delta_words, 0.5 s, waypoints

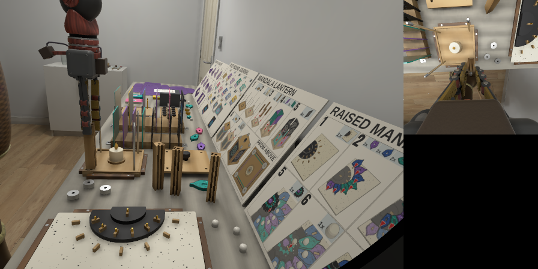R -262 222 615, 0 100 0, 13 0 -99, 21. Base. Camera 359, 3 34 94, 100 -9 0

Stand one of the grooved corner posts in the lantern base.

R down 8 near 1 tipaway 0 close 11 B500500500
